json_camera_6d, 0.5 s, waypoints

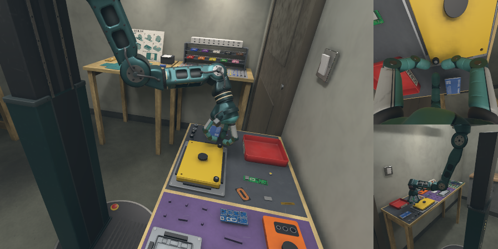R 126 62 760, -5 88 48, -56 -43 71, 26, tips 0 -21 136, 18 11 136, -19 11 136. Base. Camera 1305, 6 -88 -48
{"arm": {"position": [0.126, 0.062, 0.760], "rotation": [-0.829, 0.230, -0.510, -0.557, -0.426, 0.713], "gripper": 0.026, "thumb": [0.000, -0.021, 0.136], "index": [0.018, 0.011, 0.136], "middle": [-0.019, 0.011, 0.136]}, "base": [0.000, 0.000, 0.000]}

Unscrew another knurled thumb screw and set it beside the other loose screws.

{"arm": {"position": [0.124, 0.084, 0.772], "rotation": [-0.976, 0.053, -0.212, -0.211, -0.481, 0.851], "gripper": 0.026, "thumb": [0.000, -0.021, 0.136], "index": [0.019, 0.011, 0.136], "middle": [-0.019, 0.010, 0.136]}, "base": [0.000, 0.000, 0.000]}
